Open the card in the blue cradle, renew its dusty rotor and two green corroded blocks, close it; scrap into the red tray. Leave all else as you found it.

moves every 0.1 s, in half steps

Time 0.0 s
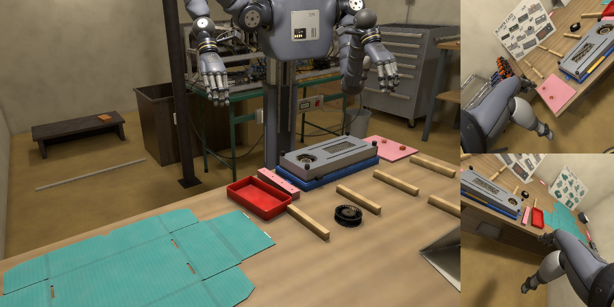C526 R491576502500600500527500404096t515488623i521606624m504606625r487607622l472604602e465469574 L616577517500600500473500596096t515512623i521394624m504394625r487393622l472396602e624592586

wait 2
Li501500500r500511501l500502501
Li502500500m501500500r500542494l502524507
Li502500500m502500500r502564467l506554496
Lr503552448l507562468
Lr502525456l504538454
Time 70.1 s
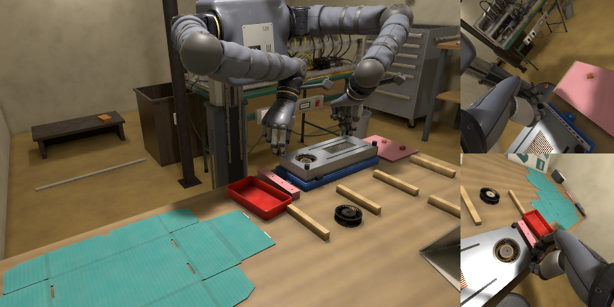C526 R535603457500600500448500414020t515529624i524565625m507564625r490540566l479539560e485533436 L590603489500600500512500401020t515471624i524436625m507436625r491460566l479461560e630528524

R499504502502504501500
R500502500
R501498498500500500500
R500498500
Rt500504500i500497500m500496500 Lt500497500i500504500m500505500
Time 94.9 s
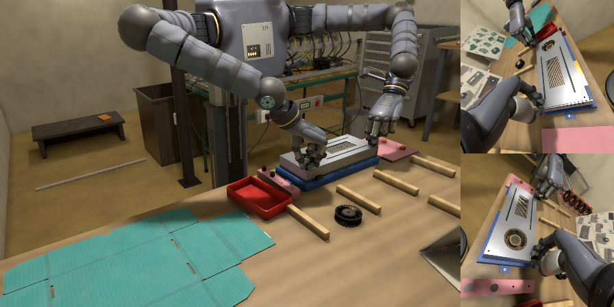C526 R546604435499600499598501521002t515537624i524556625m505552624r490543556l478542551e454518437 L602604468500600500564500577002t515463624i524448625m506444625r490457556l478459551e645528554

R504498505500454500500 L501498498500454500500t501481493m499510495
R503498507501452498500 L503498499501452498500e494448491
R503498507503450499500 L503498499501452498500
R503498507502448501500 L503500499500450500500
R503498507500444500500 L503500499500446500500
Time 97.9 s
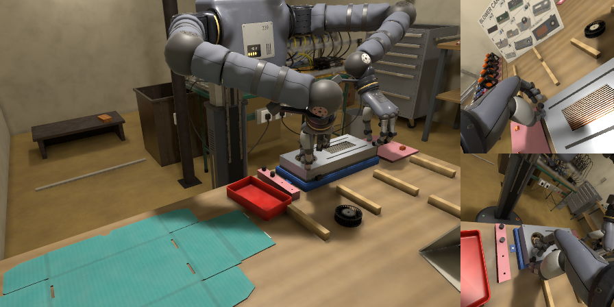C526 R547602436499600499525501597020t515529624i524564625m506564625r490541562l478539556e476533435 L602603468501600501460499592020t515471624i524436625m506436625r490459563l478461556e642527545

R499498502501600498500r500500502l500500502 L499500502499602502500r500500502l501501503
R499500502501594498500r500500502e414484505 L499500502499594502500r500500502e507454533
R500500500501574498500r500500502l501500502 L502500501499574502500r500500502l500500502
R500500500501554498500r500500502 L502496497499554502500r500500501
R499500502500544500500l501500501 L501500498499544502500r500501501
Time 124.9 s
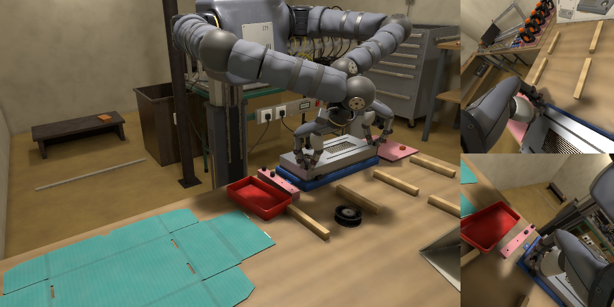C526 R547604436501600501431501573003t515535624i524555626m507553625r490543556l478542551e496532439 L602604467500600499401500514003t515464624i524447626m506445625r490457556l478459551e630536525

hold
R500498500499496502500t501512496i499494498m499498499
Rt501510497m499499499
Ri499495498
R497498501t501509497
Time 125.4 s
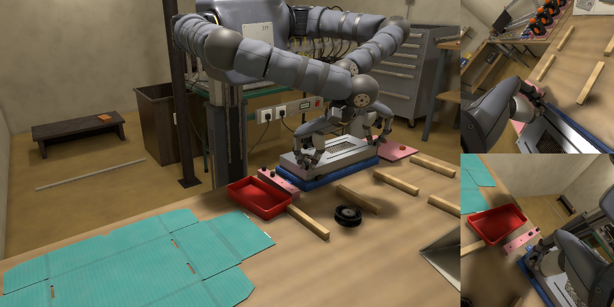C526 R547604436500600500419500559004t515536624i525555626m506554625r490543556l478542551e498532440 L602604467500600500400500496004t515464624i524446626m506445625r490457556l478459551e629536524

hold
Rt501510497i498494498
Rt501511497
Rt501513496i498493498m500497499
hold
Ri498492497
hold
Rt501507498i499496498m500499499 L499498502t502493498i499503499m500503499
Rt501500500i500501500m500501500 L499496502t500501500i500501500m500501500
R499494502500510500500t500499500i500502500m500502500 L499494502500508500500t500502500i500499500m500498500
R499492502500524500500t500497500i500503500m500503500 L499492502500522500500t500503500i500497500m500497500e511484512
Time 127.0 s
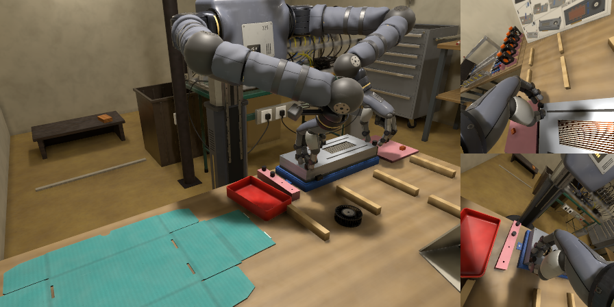C526 R547603436500600499481501598020t515528625i524565626m506563625r490540559l478540554e485533436 L602603468500600501424500566020t515471624i524435626m506436625r490457559l479461554e639529537

R500498500500606500500t500501500l501499504 L499498502499606502500r500503504
R499498502500604500500m501501501r500500502l501499504e403492496 L499500502499604502500r500501504l500499503e528472572
R499498502501600498500r500500502l500501503 L501500503499600502500r500499503
R500498500501588498500m501501500r500500502l500500502e419482505 L500498500499588502500r500500502l500500503e504450527
R500500500499568497500r500500502l500500501 L501498498499568502500r500500502
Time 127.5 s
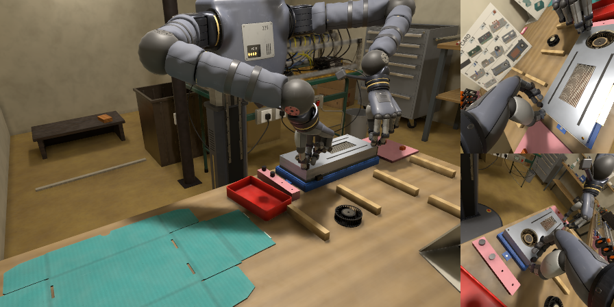C526 R547602436499600500562501578020t515529625i523565626m506564626r490540563l479539559e461531435 L602603468501600501501499600020t515471624i524435626m506436625r490459564l478460558e645520553

R500500500499550497500r500500502 L502498497499550502500
R499500502500544500500r500500502 L503500499500542500500
R500500500500542500500e478476505 L503498499500542500500e497496493
R500500500500544500500 L501498498500544500500e510534511
R500500500500546500500 L500502500500546500500
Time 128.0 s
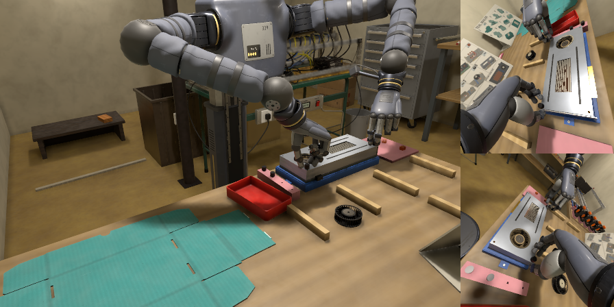C526 R547602435500600500593500538020t515529625i523565626m507565625r490540566l478539559e453525437 L602602468500600500549499587020t515471624i524435626m506436625r490460566l478461559e644517552

R502500501500546500500 L502502501500548500500
R500500500499548502500 L502500501500550500500
R500500500499548502500 L499498502499550502500
R499500502500546500500e514458504 L497500501499546502500
R500500504503544499500e499496502 L500500500500544500500
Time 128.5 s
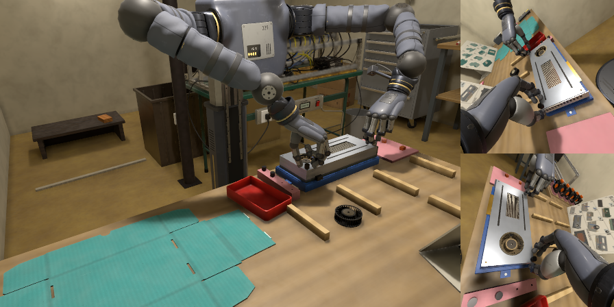C526 R547602436499600499600501495020t515529625i523565626m507565625r490540566l478539559e454513438 L602602468499600500582500558020t515471624i524435626m506436625r490460566l478461559e645529551

R499500502500542500500e479532499 L500500500500542500500
R499500497500542500500e478552498 L498500499498542499500
R499500497500548500500e482562498 L498500499499546497500
R500500500499570502500e493572496 L500500500501568498500
R499500497499592502500 L502500501500592500500
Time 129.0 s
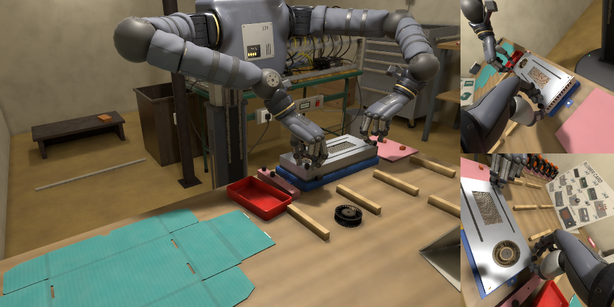C526 R547603436499600500586501450020t515529625i523565626m507565625r490540566l478539559e450527437 L602602468500600500599500513020t515471624i524435626m506436625r490460566l478461559e641534542

R502500497498604499500 L501500498500604500500e450510414
R501500498498606499500 L500502500501606498500
R502500501499606502500e596520490 L500500500501606498500e439498416
R501500503501606503500e605510495 L500500500501606498500
R501500503499606502500e599512501 L500498500499606497500
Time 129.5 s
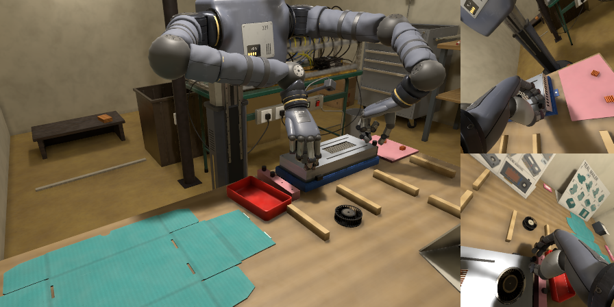C526 R547602435501600501506501400020t515529625i523565626m507565625r490540566l478539559e470534435 L602602468499600500566500425020t515471624i524435626m506436625r490460566l478461559e627535521

R499502502499602502500e588510506 L500500500499602497500
R501504503501578503500e573498508 L501504498501578498500
R501506503501550503500e546486506 L501508498501550498500
R500506500501524503500 L502506501501524498500
hold
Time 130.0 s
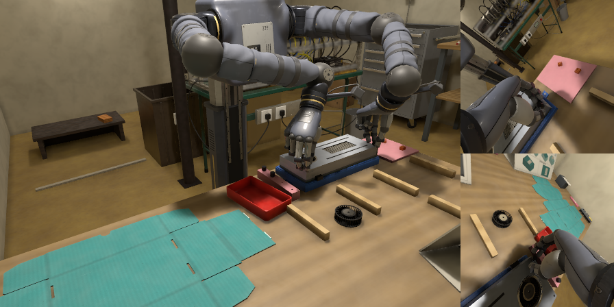C526 R547603436500600500447500415020t515529625i523565626m507565625r490540566l478539559e486534437 L602603468500600500511500401020t515471624i524435626m506436625r490460566l478461559e619533514

R499502502500500500500
R499500502
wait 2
L500500500
L500502500
hold
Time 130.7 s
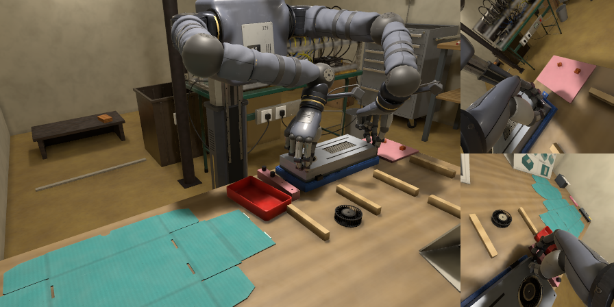C526 R547604436500600500447500415020t515529625i523565626m507565625r490540566l478539559e486534437 L602604468500600500511500401020t515471624i524435626m506436625r490460566l478461559e619533513

hold
L500500500
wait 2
Rt500506500i500494500m500495500 Lt500495500i500507500m500505500
hold
Ri500493500m500495500 Lt500495500i499508499m500505500
Rt500505500i500493500m500495500 Lt500495500i499508499m500505500
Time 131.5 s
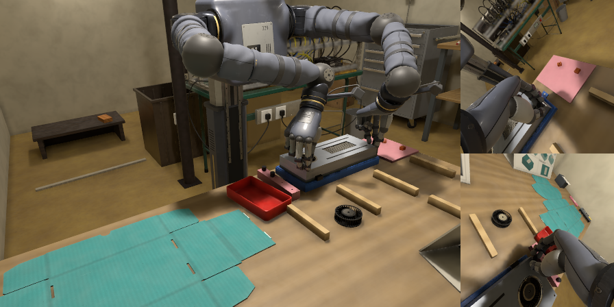C526 R547604436500600500447500415009t515534625i523558626m507559625r490540566l478539559e486534437 L602604468500600500511500401010t515467625i524443626m506441625r490460566l478461559e619533513

Rt500501500i500493500m500495500 L500500500t500500499i500507500m500505500
Ri500498499m500495500 Li500502500m500505500
Rm500494500 Lt500501499i500499499m500505499
Rt500504499i499494498m499499499 Lt501495499i499504498m500501499
Rt501509497i499491498m499498498r500500499l501500499 Lt501490498i499507498m500503498r500500498l501500499
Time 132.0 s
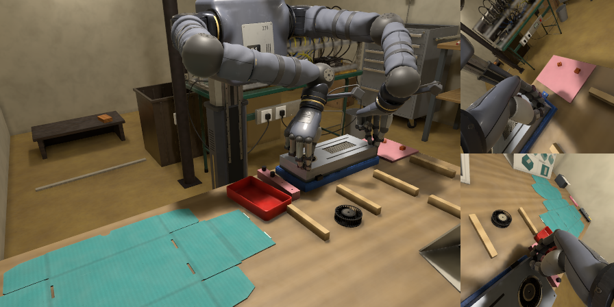C526 R547604436500600500447500415006t515534625i524556626m507555626r490540566l478539559e486534437 L602604468500600500511500401007t515467624i524445625m506446626r490460566l478461559e619533513

Rt501512497i499490498m499497498r500500497l501500497 Lt501489497i498508498r500500497l501500497
R500500500500478500500m500497498 L500500500498478499500t501490498i498507498m500504498
R500500500500436500500t501511497r500500497 L500500500498436499500r500500497
R500500500500408500500r500500497l501501497e433468490 L500500500499406502500r500500497l500500498e535510531
R500500500500398500500t502511496i497493497 L500500500499398502500m500505497l501500498
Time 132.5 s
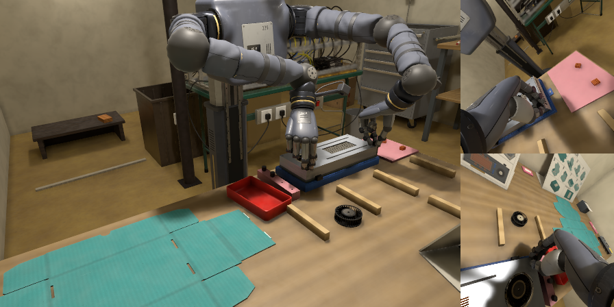C526 R547604436500600500495500400003t514536625i525554626m506555625r490540561l479539555e478531435 L602604468500600500558500418004t514465624i524447626m506445625r490460561l479461556e623535517

R500500500501398498500t502512496i497492497m500496498r500500497 L500500500500398500500t502489496r500500497l501499498
R500500500501398498500t502513496m500495498r500501497l500500498e408474503 L500500500500398500500t502491497l500499498e556504569
R500500500500396500500t502514496i497491497l500500498 L500500500499396502500m500504498r500500497l500500498
R502500501500396500500r500501497e426472512 L500500500499396502500l500500498e553494581
R501500503501402498500l500501498 L500500500499404502500t502490497m499505498r499499498l500499498
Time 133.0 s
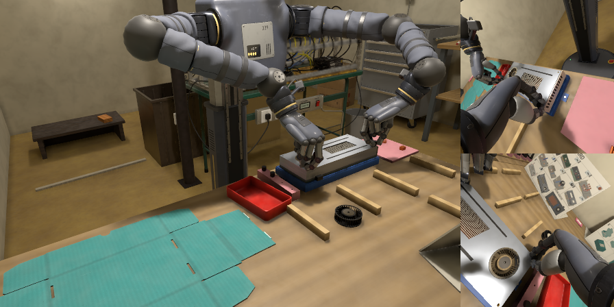C526 R547604436499600500573501432002t515537625i525554627m506554625r490541558l479540553e456524436 L602604468501600500600499492004t514465624i524447626m507445625r491460558l479460553e638536536

R501500503503414499500i497490496r500501498 L500498500500414500500t503488497i498507498
R502502504503422499500e508440505 L500498500500422500500t503489497e529480559
R502500504501436498500 L500500500499436502500t503491498i498506498m500504499r500499499l500499499
R501498503499452497500t503513495r499502499l500501500 L500500500499452502500t503491497
R502500501498460499500e506500499 L500500500499460502500m500503498r500498499
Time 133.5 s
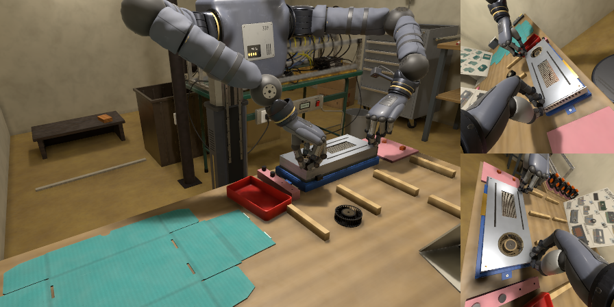C526 R547604435500600499600500494002t514537625i525554626m506554625r490543556l478541551e456511438 L602604468500600500582500557004t514465624i524447626m506446625r490458556l478458551e644531550

R503500502500462500500e484542495 L500500500498462499500m500503498
R501498503500460500500t502513496i497492497m500497499e486534496 L500500500499462497500e502464508
R501498503500458500500t502512496m500498499e483556496 L500500500500460500500e498452499
R501500503500456500500t502513496i497491497m500496498 L502500501500458500500
R501498503501454498500t502512496i498492497m500498499 L502500501500454500500
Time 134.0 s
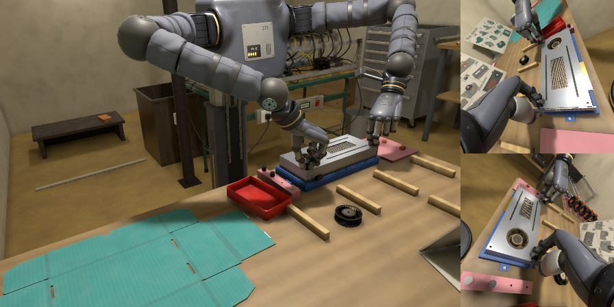C526 R547604435500600499595500531003t515536624i524554626m506554625r490543556l478542551e452524437 L602604467501600500555500584004t515465624i524447626m506446625r490457556l478458551e645521552

R501498503501452498500t502513496i498491497m500497499 L502500501500454500500e495470497
R501498503500450500500t502514495i498490496m500496498e525522494 L499500502502452501500e503508507
R502498504499444502500t502512496i498491496m500497498 L499500502502444501500e509536515
R502498504500438500500t502513495i497491496m500496498 L501500503500436500500
R501498503500432500500t502513496i497492497m500497499 L499500502498432499500t503488497i498508497
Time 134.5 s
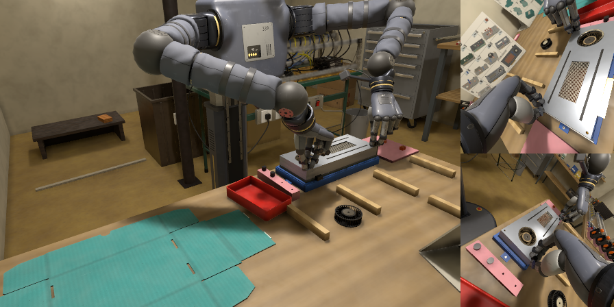C526 R547604435500600500571500570002t515536624i525553626m506554624r490543556l478542551e460531435 L602604468500600501513499599004t514465624i524447626m506445625r490457556l478458551e645523554

R499498502500420500500t502515495e569512496 L500500500500418500500t503487496m500505498
R501498503500406500500 L500500500500404500500
R501498503500398500500e595504503 L500500500500398500500
R501498503497396501500 L500500500500396500500m500504498e465524421
R499498502497396501500 L500500500501394498500
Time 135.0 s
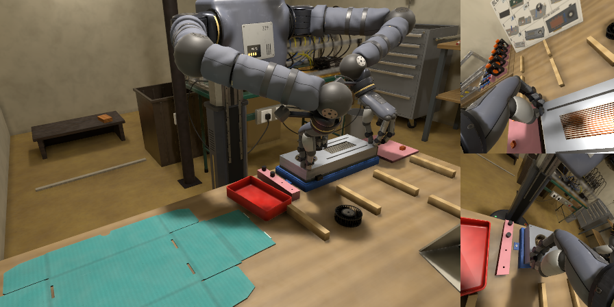C526 R547604435501600500493500600003t515536624i525553626m506553625r490543556l478542551e482534436 L602604467499600500433499575003t514465624i524447626m506446625r490457556l478458551e641531541

R499498502499396502500e582490516 L500498500501394498500
R499498502499396502500 L500500500501396498500
R499498502497400501500 L499500502503400499500e450514433
R499498502497434501500 L499498502503434499500e467492455
R499498502499474502500 L497498501503474499500
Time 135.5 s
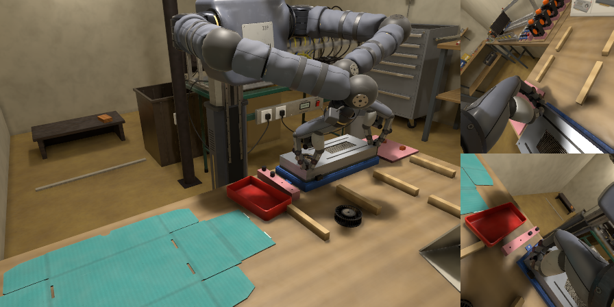C526 R547604436501600501419500559003t516536624i525554626m506553625r490543556l478542551e497532439 L602604467500600499400500497003t513465624i524448626m506445625r490457556l478458551e629535524

hold
Lt505487496
Rt501512496i497492497m500498499 Lt504489497i498506498m500504499
Rt500504499i499497499m500499500 Lt502496499i499502499m500501499
R499496502497502501500t500499500i500501500m500501500 L499496502500502500500t500501500i500499500m500499500
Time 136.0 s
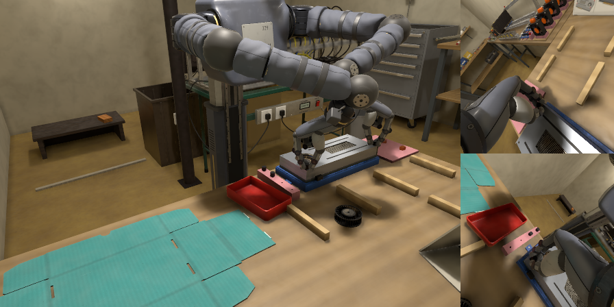C526 R547604436501600501419500559003t516535625i525554626m506553625r490543556l478542551e497532440 L602604467500600500400500496004t514465624i524447626m506445626r490457556l478458551e629535523

R500494500497514501500t500498500i500502500m500502500 L499494502500514500500t500502500i500498500m500498500
R498492499497532501500t500497500i500503500m500504500 L499492502502532501500t500503500i500497500m500497500
R498494499497562501500t500497500i500503500m500505500e475500491 L500494500502560501500t500504500i500497500m500496500
R498496499500588500500t500494500i499510499m500509500r500499502l500500502 L499498502500588500500t501506500i501489499m500493499r500501502l500501501
R498500499500602500500t500496500i499508499r500498506l500499504e432506483 L499498502500602500500t501503500i500491499m500494500r500502506l501502505
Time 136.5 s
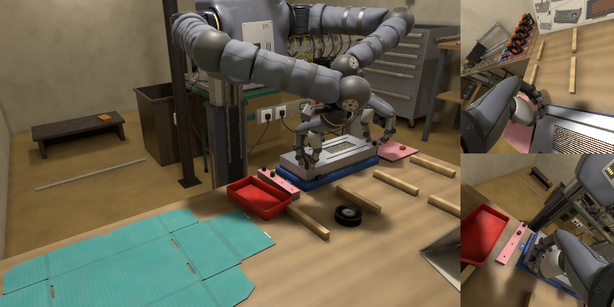C526 R547602436500600500460500592017t516529625i524562626m507561625r490543557l478542552e491532438 L602602467500600500412500548017t514471624i524439626m506438625r490458557l478459551e635531531

R498502499500606500500t499499499i499505499r500498504l501497504 L499500502500606500500t501501500r500501504l500502504
R500498500500606500500r500498506l501498505e407500486 L502500501500606500500i499499500r500501503l501502506e545474583
R500498500500606500500t500501500r500499505l500500503 L501500503500606500500r500502504
R498498499500604500500l500500503e404488498 L499500502500602500500l501500504e523472564
R498500499500598500500 L499500502501598503500l500500502e510458540
